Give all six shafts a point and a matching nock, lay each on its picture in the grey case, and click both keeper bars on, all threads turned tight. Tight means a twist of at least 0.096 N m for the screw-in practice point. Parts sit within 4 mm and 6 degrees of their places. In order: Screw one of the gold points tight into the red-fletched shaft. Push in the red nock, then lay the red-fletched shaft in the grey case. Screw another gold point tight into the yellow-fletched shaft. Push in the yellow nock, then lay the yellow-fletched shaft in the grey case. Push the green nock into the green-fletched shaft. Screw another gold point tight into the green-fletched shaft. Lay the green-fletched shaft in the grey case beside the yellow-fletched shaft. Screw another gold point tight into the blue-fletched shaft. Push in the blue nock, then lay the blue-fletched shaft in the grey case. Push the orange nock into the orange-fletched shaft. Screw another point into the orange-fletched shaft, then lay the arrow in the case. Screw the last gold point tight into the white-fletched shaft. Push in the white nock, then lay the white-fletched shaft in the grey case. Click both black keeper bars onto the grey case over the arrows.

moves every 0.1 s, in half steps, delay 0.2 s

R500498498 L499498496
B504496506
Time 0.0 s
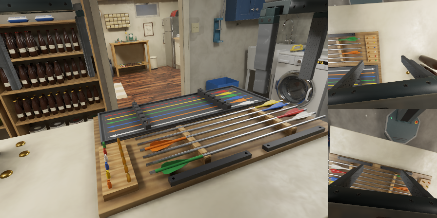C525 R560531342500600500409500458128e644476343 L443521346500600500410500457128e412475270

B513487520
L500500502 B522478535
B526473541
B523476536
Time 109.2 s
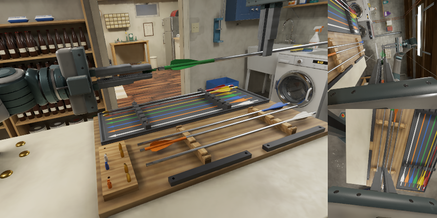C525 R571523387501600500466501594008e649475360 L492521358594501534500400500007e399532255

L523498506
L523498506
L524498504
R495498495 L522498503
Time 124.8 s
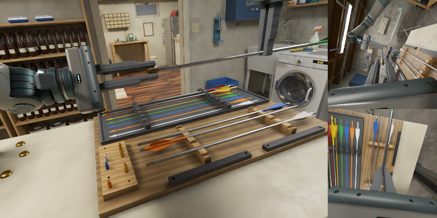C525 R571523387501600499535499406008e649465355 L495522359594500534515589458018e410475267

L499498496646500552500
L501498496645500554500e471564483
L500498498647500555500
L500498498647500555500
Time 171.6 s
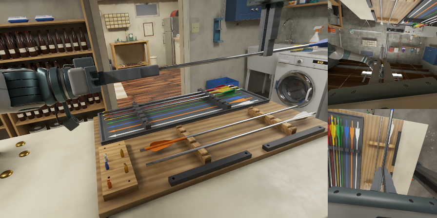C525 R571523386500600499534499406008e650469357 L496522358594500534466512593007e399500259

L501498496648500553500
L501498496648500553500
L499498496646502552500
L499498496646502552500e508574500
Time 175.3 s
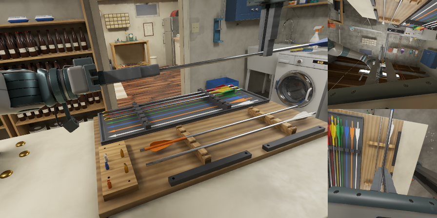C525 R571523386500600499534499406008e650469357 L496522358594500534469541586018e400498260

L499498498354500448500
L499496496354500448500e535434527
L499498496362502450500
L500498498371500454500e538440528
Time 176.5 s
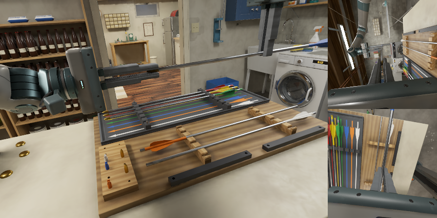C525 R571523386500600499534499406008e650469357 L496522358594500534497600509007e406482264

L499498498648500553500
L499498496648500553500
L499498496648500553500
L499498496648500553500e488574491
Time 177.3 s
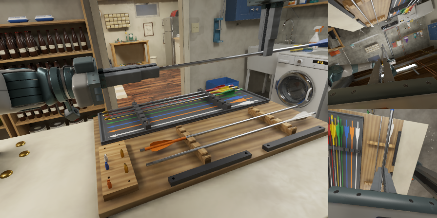C525 R571523386500600499534499406008e650469357 L496522359594500534468467589007e399505259

L499498498646502552500
L499498496648502553500
L499498496648502553500e511574505
L499498496648500553500
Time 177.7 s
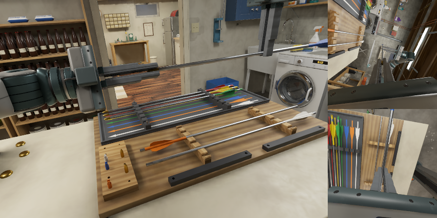C525 R571524386500600499535499406008e650469357 L496522359594500534489406532007e398517257

L499498496646500552500
L499498496646500552500
L499498496646502552500e523572508
L499500498648502553500
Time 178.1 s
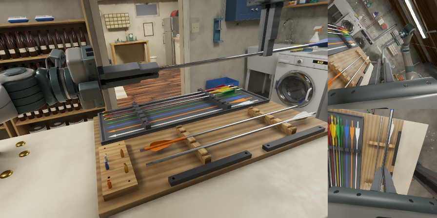C525 R571523386500600499535499406008e650469357 L496521359594500534518415450007e400529257

L499500498623500545500
L499500498578500527500
hold
hold
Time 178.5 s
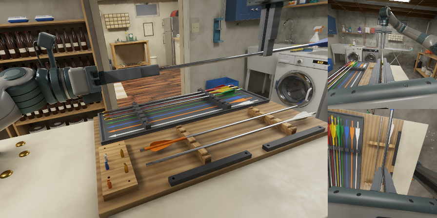C525 R571523386500600499534499406008e650469357 L496522359594500534534486407007e403541258

hold
hold
L499496496453500482511
L499496496405500466500e482450498
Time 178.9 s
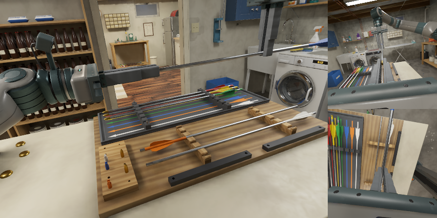C525 R571523386500600499534499406008e650469357 L496522359594500534534502406007e404543258

L499496496369500454500
L499498496358500449500
L499500496354500448500e483428502
L499500498354500448500
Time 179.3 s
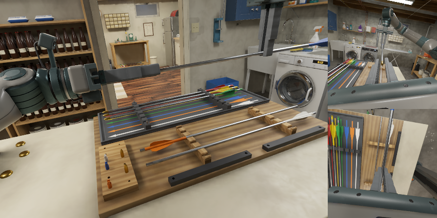C525 R571523386500600499534499406008e650469357 L496521359594500534531459414018e402537257

L499498498354500448500
L499498498354500448500
L499498498354500448500e496424509
L499498498354500448500
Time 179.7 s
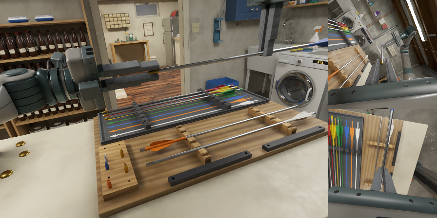C525 R571523386500600499534499406008e650469357 L496522359594500534508403476018e399525257

L499498498352500447500
L499498498352500447500
L499498496352500447500
L499498496354502450500
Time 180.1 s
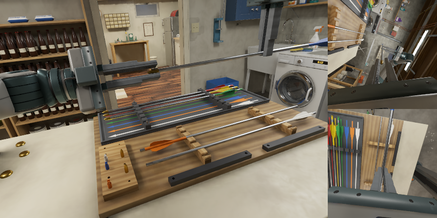C525 R571523386500600499534499406008e650469357 L496522359594499534479420556018e398513258

L499498496354502448500e516424520
L500498498354502448500
L500498498354500448500
L499498498354500450500
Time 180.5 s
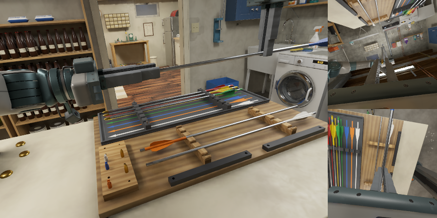C525 R571523386500600499534499406008e650469357 L496522358594499534466497594018e399502259

L499498496354500450500
L499498496354500448500e533430527
L499498496354500448500
L500498498352500447500
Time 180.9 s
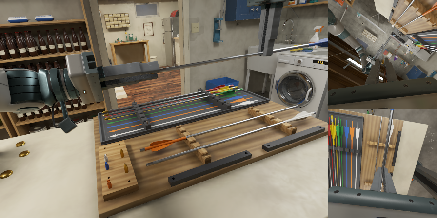C525 R571524386500600499534499406008e650469357 L496522359594500534478576561018e403490262

L500496498352500447500
L500496498370500452500e538448528
L499498496447500481500
L499498496538500513482
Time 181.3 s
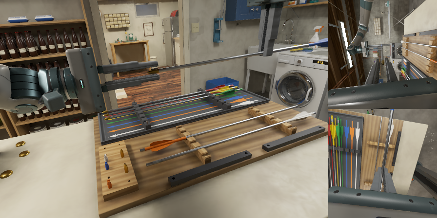C525 R571523386500600499534499406008e650469357 L496522359594500534507598482018e408478266

L499498498606500538500
L497500497637500548500
L497498497646500552500e469564484
L499498496648500553500
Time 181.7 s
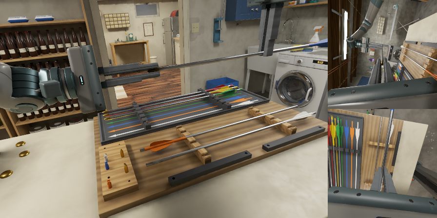C525 R572524386500600499534499406008e650469357 L496522359594500534508597479008e408478266

L501496496648500553500
L501498496648500553500
L499498498648500553500
L499498498648500553500e484572490
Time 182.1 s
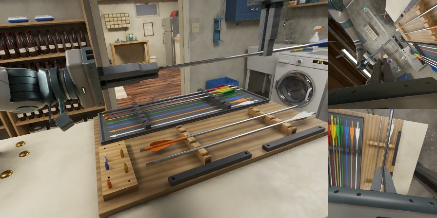C525 R571523386500600499534499406008e650469357 L496522359594500534479579558008e403488262

L499498498648500553500
L501498496646500552500
L501498496646500552500
L501498496648500553500e496572493
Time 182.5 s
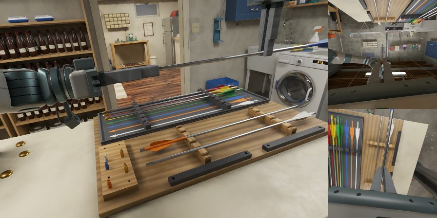C525 R571523386500600499534499406008e650469357 L496522359594500534466501594008e400500260

L499498496648500553500
L499498496648500553500
L499498496646500552500
L500498498646502552500e508576500
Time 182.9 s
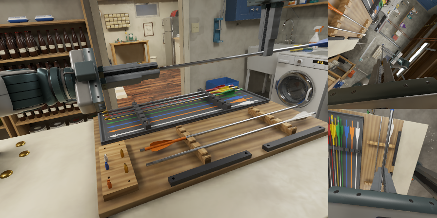C525 R571523386500600499535499406008e650469357 L496522359594500534479422559008e398512258

L500498498646502552500
L500498498648502553500e515574506
L501498496648502553500
L499498496648502553500
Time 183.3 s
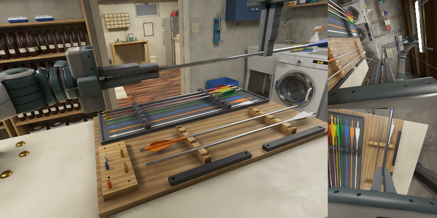C525 R571524386500600499535499406008e650469357 L496522359594500534508402480008e399524257

L499498496648500553500e523572508
L499498496646500552500
L501498496646500552500
L500498498640502551500
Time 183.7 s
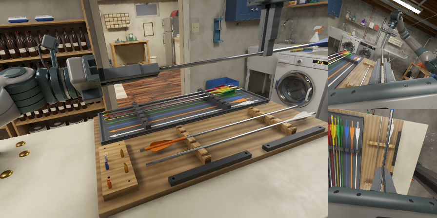C525 R571523386500600499535499406008e650469357 L496522359594500534531457415008e402536257

L500498498610502539500e528552511
L499498498572502526500
L499498496536500511500
L499498496516500504500
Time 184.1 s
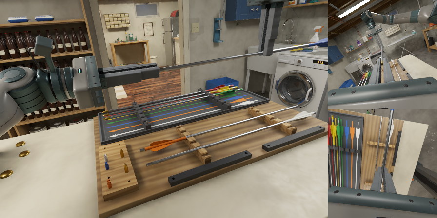C525 R571523386500600500534500406008e650469357 L496522359594500534532537413007e406547259

L499498496506500501500
hold
hold
hold
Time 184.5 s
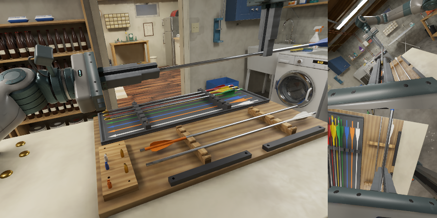C525 R571523386500600500534500406008e650469357 L496522359594500534529552420008e407549259

L499498496500500500512
hold
hold
hold
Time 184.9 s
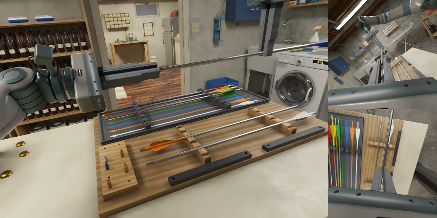C525 R571523386500600500534500406008e650469357 L496522359594500534529552420020e407549259

R500498498 L497498497
R506498499 L489498493
R512498501500496500500 L476502488495500503504
R518496502500486500500 L461508484482498506500
R518496502500468500500 L449518479462496511500
